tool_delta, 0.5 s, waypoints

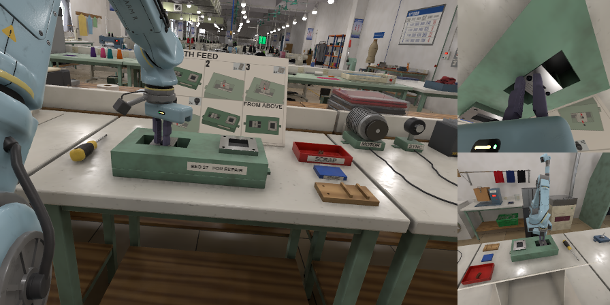R -144 222 628, 0 100 0, -88 0 48, 15. Base. Camera 298, 3 36 93, 100 -8 0

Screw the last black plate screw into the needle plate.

R507495500501500364500
